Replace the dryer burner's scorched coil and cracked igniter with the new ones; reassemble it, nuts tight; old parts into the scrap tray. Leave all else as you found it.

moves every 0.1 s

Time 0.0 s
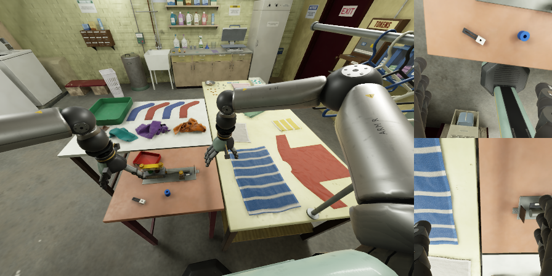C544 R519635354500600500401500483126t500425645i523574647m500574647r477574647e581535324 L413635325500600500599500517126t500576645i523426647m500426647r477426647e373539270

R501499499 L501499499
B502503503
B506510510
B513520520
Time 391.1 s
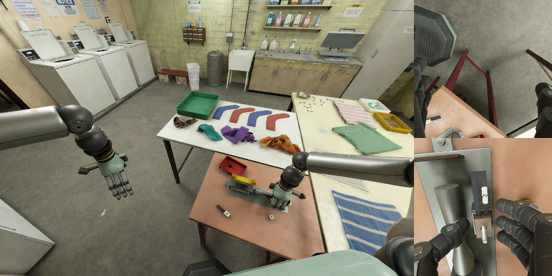C544 R591688326498600495468494406032t500475645i523524646m500524647r477524647e632568289 L413633325500600500459500591126t500576645i523426647m500426647r477426647e372537269

hold
Rt500502500i500499501m500498500r500497500
Rt500505500i500496501m500495500r500494500
Rt500505500i500492501m500491500
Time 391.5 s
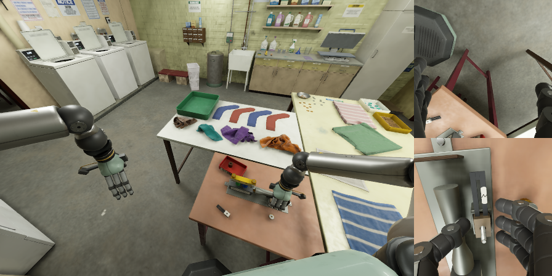C544 R591688327498600495468495406029t500476645i523523647m500522647r477522647e632568289 L413633325500600501458500591126t500576645i523426647m500426647r477426647e372537269

Rt500505500i500494500m500495500r500494500
Rt500505500i500494500m500495500r500494500
Rt500505500i500495500m500496500
Rt500502499i500498499m500498499r500498499
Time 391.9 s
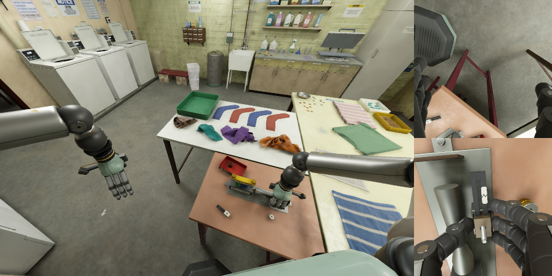C544 R591688327498600495468495406018t500481645i523515647m500516647r477515647e632568289 L413633325500600501459500591126t500576645i523426647m500426647r477426647e372537269

Rt500504498i500498499m500497499r500498499
Rt500505498i500498499
R499494499t500506498i500497499m500496499r500498499
R499488499
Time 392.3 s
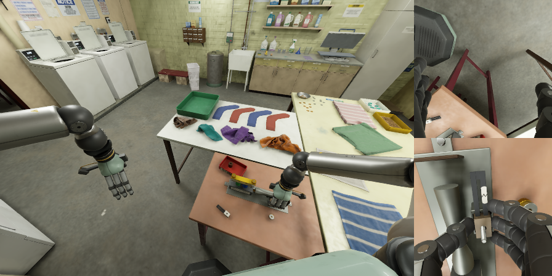C544 R591687326498600495468494406017t500482645i523514646m500516647r477515646e632568288 L413633325500600500459500591126t500576645i523426647m500426647r477426647e372537269

R500483500
R500480499
R499479499t500504499i500499500
R499481499t500503499r500499500
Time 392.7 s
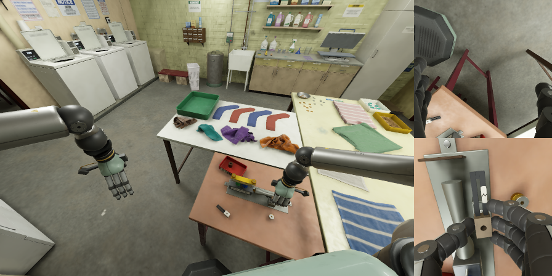C544 R591679327498600495468495406017t500482645i523513646m500516647r477515646e634565286 L413633325500600501459500591126t500576645i523426647m500426647r477426647e372537269

R500489499
hold
hold
hold
hold
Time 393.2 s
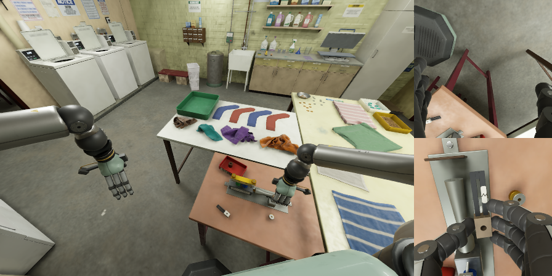C544 R591677327498600495468495406017t500482645i523514646m500516647r477515646e635564285 L413633325500600500458500591126t500576645i523426647m500426647r477426647e372537269

R496491502500498500500
R492483507500495500500
R489479512500491500500
R487480514500487499500
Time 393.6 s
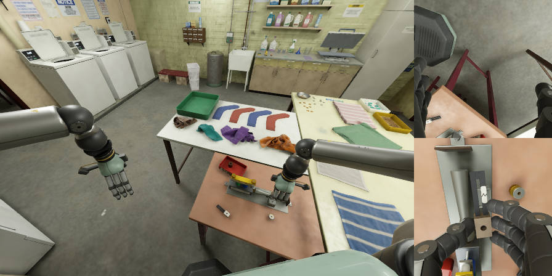C544 R588671330498600495475494403017t500482645i523514646m500516647r477515646e634563287 L413633325500600501459500591126t500576645i523426647m500426647r477426647e372537269

R481480520500482499500
R476481526500477500500e479492531
R471486532500473500500
R468493535500470500500
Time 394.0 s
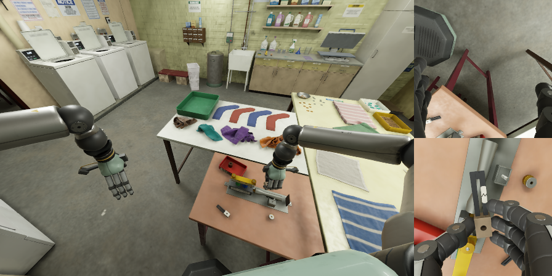C544 R578664341500600495507495400017t500482645i523514646m500516647r477515646e626560299 L413633325500600501459500591126t500576645i523426647m500426647r477426647e372537269

R466497536500468500500
R466499536501469500500
R466499536501469500500t500504499m500495498
R466499537501468500500i500498499r500498500
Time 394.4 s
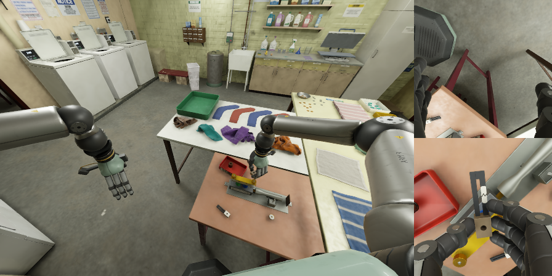C544 R564664357503600495552494415017t500482645i523514646m500516647r477515646e609560314 L413634325500600500459500591126t500576645i523426647m500426647r477426647e372537269

R468499535500469500500e453496527
R471502532500471500500e454497522
R474509529501475500500i500499500
R477520525501479500500
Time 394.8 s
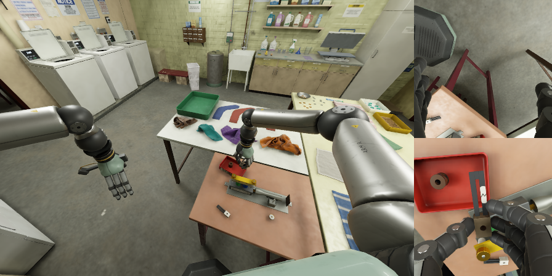C544 R551665372505600497583494444017t500482645i523513646m500516647r477514647e590560324 L414634325500600501459500591126t500576645i523426647m500426647r477426647e372537269

R483532518501483500500
R489538513501488500500
R494535507501493501500
R497526503501496501500
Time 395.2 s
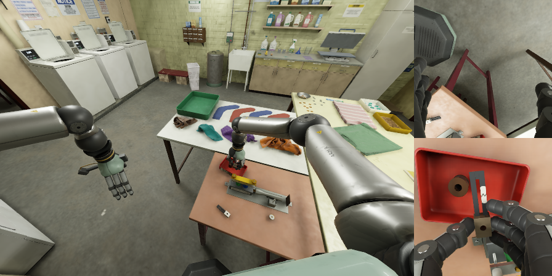C544 R545680378505600498592494461017t500482645i523513646m500516647r477514647e577569326 L414634325500600501459500591126t500576645i523426647m500426647r477426647e373537268

R499514500
Rt500504499m500496499r500500499
R501499499
hold
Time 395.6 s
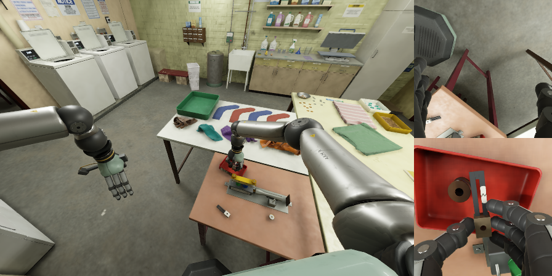C544 R544684379505600498593495463017t500482645i523513646m500516647r477515646e575571326 L414634325500600501459500591126t500576645i523426647m500426647r477426647e372537269

hold
hold
hold
R502499498
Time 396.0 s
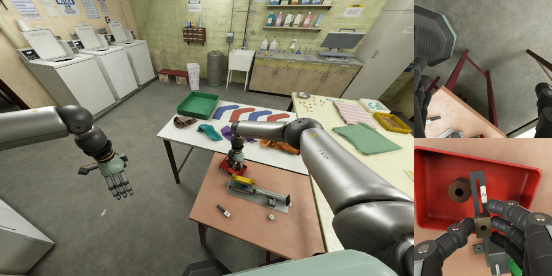C544 R544684379505600498593495463017t500482645i523513646m500516647r477515646e575571326 L414634325500600501458500591126t500576645i523426647m500426647r477426647e372537268

hold
hold
R501499499
hold
R500504499
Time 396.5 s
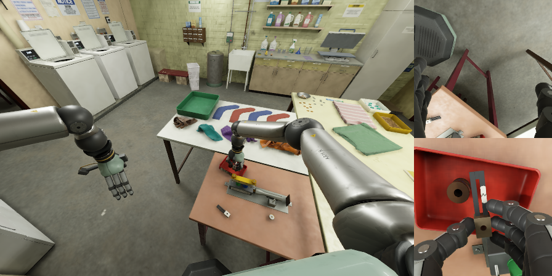C544 R545684379505600498593495462017t500482645i523513646m500516647r477515646e575571326 L414634325500600501459500591126t500576645i523426647m500426647r477426647e372537269

R499512499
R499518498
R500521498
R501518499
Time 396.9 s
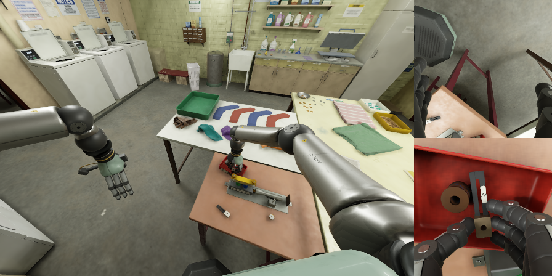C544 R544693379505600498593495462017t500482645i523513646m500516647r477515646e571577326 L414634325500600501458500591126t500576645i523426647m500426647r477426647e372537269

R501513499
R501508499
hold
hold
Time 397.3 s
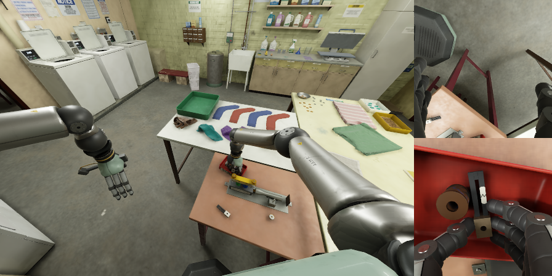C544 R544695379505600499593495462016t500482645i523513646m500516647r477515646e569580326 L414634325500600501459500591126t500576645i523426647m500426647r477426647e372537269

Rm500495498r500499500
Rt500505498
Rt500502499m500497499
R501501498500499500500t500499500i500499500m500500501r500500499
Ri500501500m500501500r500501500
Rt500499500m500501500
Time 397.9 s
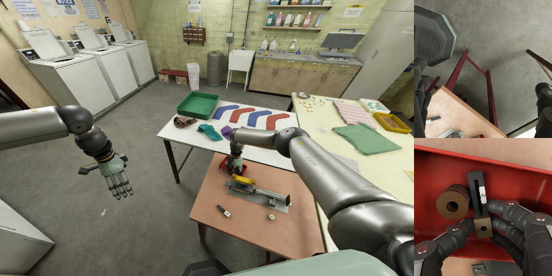C544 R544696379504600499593495463018t500482644i523514647m500517647r477516646e569579326 L414634325500600501459500591126t500576645i523426647m500426647r477426647e373537269

R501500498499501500500t500498500i500502500r500502500
Rt500497501i500502500m500501500
R500493498500500499500t500493501i500505500m500505500r500505500
R500479498t500490501i500508500m500507499r500507500
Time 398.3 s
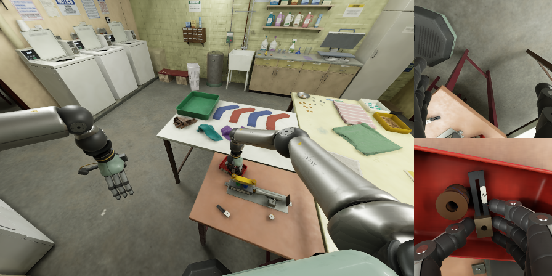C544 R544695379505600498593495463022t500480645i523516647m500519647r477518646e569579326 L414634325500600501459500591126t500576645i523426647m500426647r477426647e372537269

R500465496500499500500t500493500m500505499
R500458491500497500500t500497500i500505500m500503500
R497455485500493500500m500501500
R495453480500490500500
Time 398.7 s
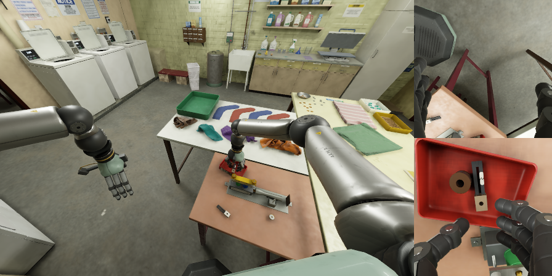C544 R543678376505600499594495468033t500474645i523523647m500524647r477524646e579567326 L414634325500600501459500591126t500576645i523426647m500426647r477426647e372537268

R494457474499487500500
R493467469499484500500
R492480467499483500500
R491491466500482500500
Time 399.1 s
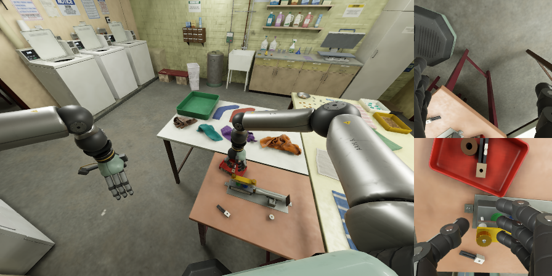C544 R540664364505600500599495489033t500474645i523524647m500524646r477524646e588556325 L414634325500600501458500591126t500576645i523426647m500426647r477426647e372537269

R491497464500481500500e506491498
R491499464499481500500e502493499
R491500465499481500500
R491502465500481500500
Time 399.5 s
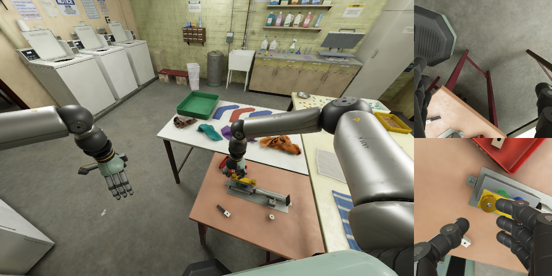C544 R536664349506600501598494518033t500474645i523524647m500524646r477524646e591553324 L414633325500600500459500591126t500576645i523426647m500426647r477426647e372537269

R491508464500481501500
R491518463499481500500
R490527463499481500500
R490533463500481500500
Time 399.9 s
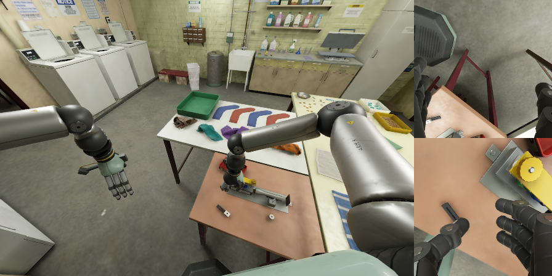C544 R532671334505600502589494545033t500474645i523524647m500524646r477524646e589557324 L414633325500600501458500591126t500576645i523426647m500426647r477426647e372537269

R490536463500481501500
R491535464500482501500
R492532467500483500500
R494527473500486500500
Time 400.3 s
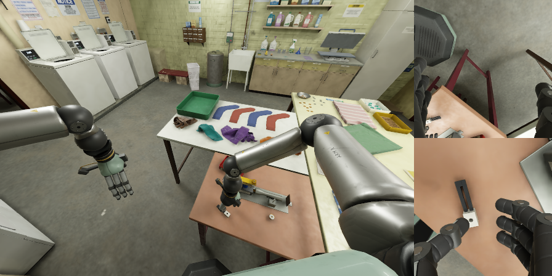C544 R528686319504600504573495568033t500474645i523524647m500524646r477524646e583568325 L414633325500600501459500591126t500576645i523426647m500426647r477426647e372537269

R496517483500491500500
R499506492
hold
hold
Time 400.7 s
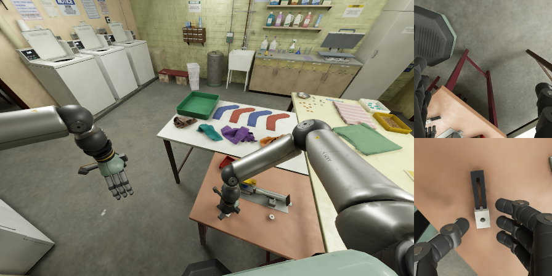C544 R527691314504600504567494574033t500474645i523524647m500524646r477524646e580572325 L414633325500600501458500591126t500576645i523426647m500426647r477426647e373537269

hold
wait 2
R500500500
hold
hold
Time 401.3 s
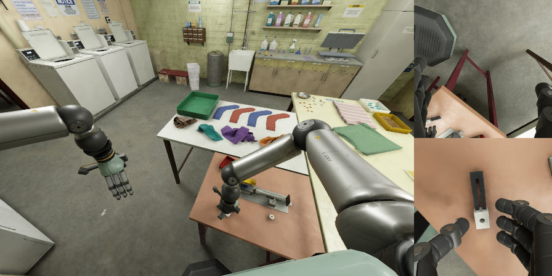C544 R527691315504600504568495574033t500474645i523524647m500524646r477524646e580572325 L414633325500600501459500591126t500576645i523426647m500426647r477426647e373537269

hold
R501505499500499500500
R501510499500498500500
R501512499500498500500e502515496
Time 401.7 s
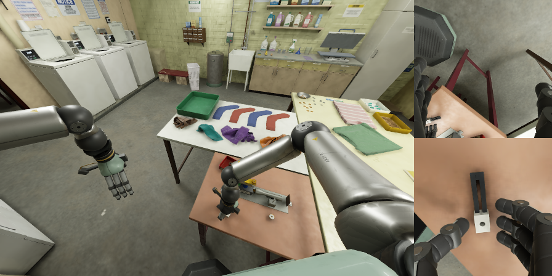C544 R527694315504600504566494575033t500474645i523524647m500524646r477524646e580573325 L414633325500600501459500591126t500576645i523426647m500426647r477426647e373537269

R500511499500498501500e505515495
R501507499e503509497
hold
hold
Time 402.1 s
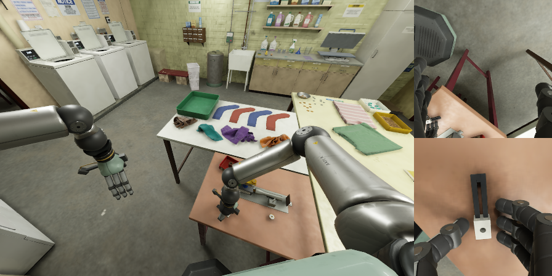C544 R527696315503600504565495576033t500474645i523524647m500524646r477524646e581577324 L414633325500600501459500591126t500576645i523426647m500426647r477426647e372537269

hold
Rt500502500i500498500m500499500
Rt500505500i500495500m500495500r500496500
Rt500508500i500492500m500492500r500492500
Rt500505500i500495500r500490500
Rt500505500i500495500r500496500
